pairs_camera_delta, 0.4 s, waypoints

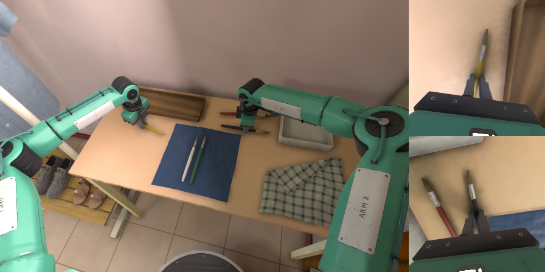R 169 -31 886, 6 54 84, -23 83 -51, 11. L -260 -49 930, 6 55 84, 47 -75 46, 11. Base. Camera 751, -6 -54 -84

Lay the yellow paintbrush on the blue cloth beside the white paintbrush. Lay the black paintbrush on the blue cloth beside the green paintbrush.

R: position x=-12 y=-20 z=-47 rotation rx=-0.3 ry=-2.7 rz=-4.1 grip=-11 | L: position x=+0 y=+0 z=+0 rotation rx=+0.0 ry=-0.1 rz=+0.0 grip=-11 | base forward=+0 left=+0 turn_left=+0.0
